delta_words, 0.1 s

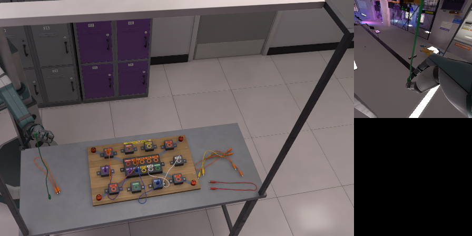R -434 1263 908, -11 -85 -51, 97 0 -22, 1, tips 14 35 124, 16 58 125, 6 45 65. Base. Camera 1846, 8 77 63, 100 -10 0

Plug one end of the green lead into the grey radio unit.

R right 27 up 1 away 23 ccw 2 close 1t500505499i501494498m500500499 B500500500
